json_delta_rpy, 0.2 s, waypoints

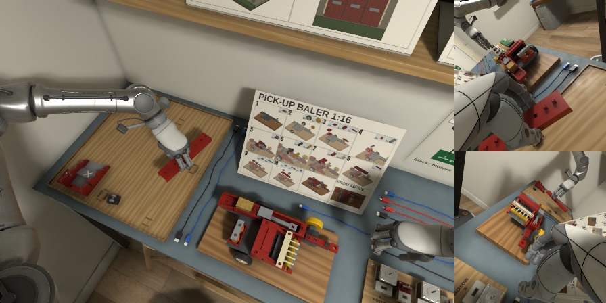R 633 -249 148, 0 1 -100, -23 97 1, 40, tips 14 23 134, 25 79 135, 6 79 135, -11 79 131. L 516 368 112, 0 0 -100, 1 100 0, 34, tips 14 -25 134, 26 -75 135, 8 -76 135, -11 -46 60. Base. Camera 274 -42 852, 42 35 -84, 61 -79 -2

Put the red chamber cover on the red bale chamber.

{"right": {"position": {"x": 0.0, "y": -0.1, "z": -0.2}, "thumb": {"thumb_x": 0.1, "thumb_y": -0.1, "thumb_z": -0.6}, "index": {"index_x": -0.1, "index_y": 0.1, "index_z": -0.6}, "middle": {"middle_x": 0.0, "middle_y": 0.5, "middle_z": 0.0}, "ring": {"ring_x": 0.0, "ring_y": 0.1, "ring_z": 0.0}}, "left": {"position": {"x": 3.6, "y": -38.0, "z": 10.9}, "rotation": {"roll": -0.1, "pitch": 0.1, "yaw": -14.0}, "grip": 0.19, "thumb": {"thumb_x": 2.0, "thumb_y": -30.0, "thumb_z": -10.0}, "index": {"index_x": -2.0, "index_y": 14.0, "index_z": -4.0}, "middle": {"middle_x": -1.2, "middle_y": 15.9, "middle_z": -5.9}, "ring": {"ring_x": 0.0, "ring_y": 0.9, "ring_z": 0.6}}}
